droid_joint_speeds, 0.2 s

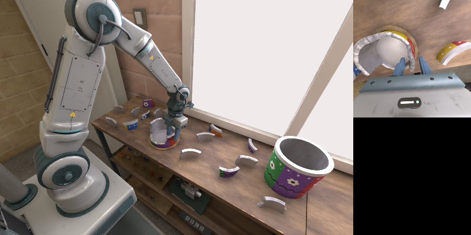R joints 11 25 -2 119 6 44 -9, 449 -76 66, -13 8 -99, -14 -99 -6, 38. Torso joints 462. Camera 35 -432 579, 63 50 -60, 61 -80 -2

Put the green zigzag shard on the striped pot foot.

[0.01, -0.19, -0.04, -0.12, -0.04, 0.29, 0.04, 0.66, 0.000]
